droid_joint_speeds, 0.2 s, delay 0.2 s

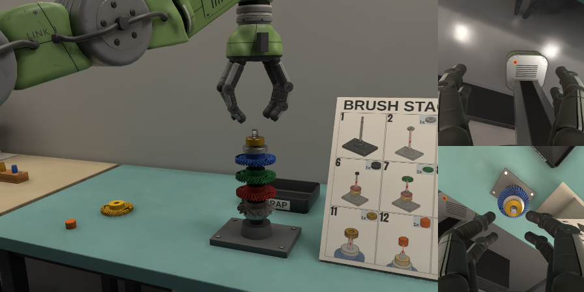R joints 39 27 64 27 105 164 137, 490 -534 250, -1 1 -100, 33 -94 -1, 44, tips 18 -30 147, 18 30 147, -18 30 146, -18 -30 147. L joints -4 -60 95 85 105 165 -161, 345 177 166, 0 0 -100, 0 -100 0, 126, tips 18 74 147, 18 -74 147, -18 -74 147, -18 74 147. Torso joints 739. Base. Camera -233 -551 360, 97 11 -23, 11 -99 -4

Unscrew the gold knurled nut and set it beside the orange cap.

[0.01, -0.04, -0.43, 0.42, 0.18, -0.20, 0.18, 0.80, 0.000, 0.061, 0.000, 0.000, -0.056, -0.002, 0.000, -0.056, -0.003, 0.000, 0.056, -0.002, -0.01, 0.00, 0.00, 0.00, 0.00, 0.00, 0.01, 0.00, 0.000, 0.000, 0.000, 0.000, 0.000, 0.000, 0.000, 0.000, 0.000, 0.000, 0.000, 0.000, 0.000, 0.000, 0.000, 0.00]
